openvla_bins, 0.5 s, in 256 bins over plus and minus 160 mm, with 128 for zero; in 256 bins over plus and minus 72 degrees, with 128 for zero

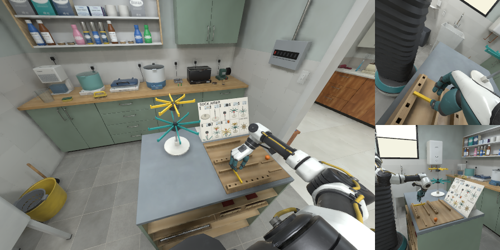R 278 236 686, 4 88 46, -98 13 -17, 17, tips 15 31 125, 24 62 125, 7 63 125, -10 40 66, -21 39 59. Base. Camera 692, 0 -80 -60

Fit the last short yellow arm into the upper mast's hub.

133 162 133 124 127 126 46 128 128 128 128 128 128 128 128 128 128 128 128 128 128 128 128 128 128
